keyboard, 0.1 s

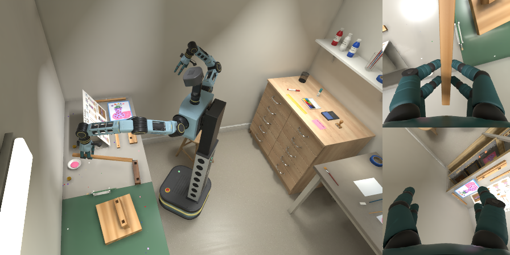R 47 1105 1770, -32 94 14, -42 -1 -91, 112, tips 19 -66 131, 19 66 131, -19 66 131, -19 -66 131. L -479 1284 977, -2 100 0, -2 -1 -100, 13, tips 19 15 130, 19 -15 130, -19 -15 130, -19 14 130. Base. Camera 1589, 8 70 71, 99 -12 0

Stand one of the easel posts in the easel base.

R> d1 L> d9 f2 s19 k1 e4 j1 x13
